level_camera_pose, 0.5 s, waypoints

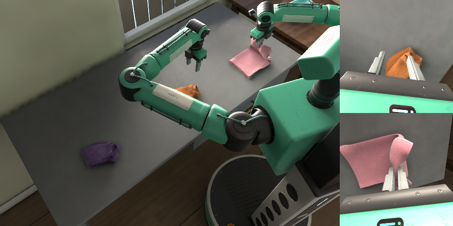R 444 980 1094, 14 98 11, 78 -18 60, 8. L 94 960 929, -1 100 0, 65 1 -76, 50. Base. Camera 1842, -1 83 56, 100 2 0
R611745524514598511578482560008 L524740482499600500565501424050 B500500500

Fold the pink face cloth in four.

R593757509527594522574465558005
